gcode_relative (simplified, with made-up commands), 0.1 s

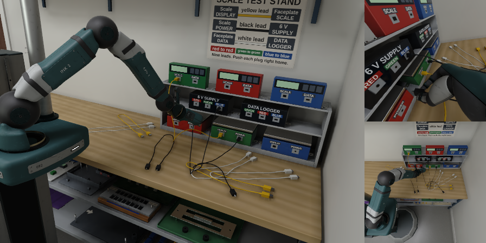R 370 623 124, -23 79 -56, 97 12 -23, 2, tips 15 34 125, 16 57 126, 6 45 64. Base. Camera 798 -456 584, -39 84 -37, 90 44 5

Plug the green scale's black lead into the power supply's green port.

G91 G1 X6.8 Y1.0 Z16.1 A0.1 B2.9 C-2.1 S0.1
M100 (thumb) 0.0 1.9 -0.5
M100 (index) 0.1 -1.2 -0.6
